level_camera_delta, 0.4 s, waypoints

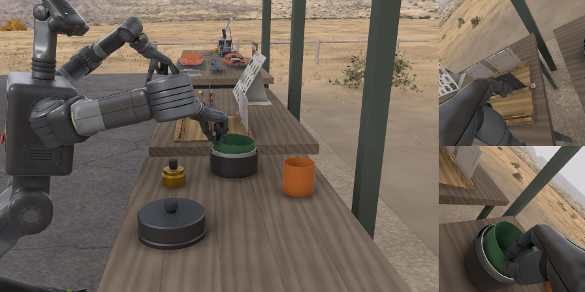R -11 397 1305, 19 97 15, 79 -24 56, 0, tips 18 41 124, 22 54 126, 6 53 124, -10 43 56, -22 42 51. L -215 258 1593, 0 100 0, -90 0 -43, 96, tips 15 12 123, 23 -106 124, 6 -106 125, -10 -40 66, -21 -39 60. Camera 511, 0 30 95, 100 1 0

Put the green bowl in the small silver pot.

R500515499500500500500t498521491i498485494m499490495r500499500l501499500 L500500500t500500500i500500500r500500500l500500500
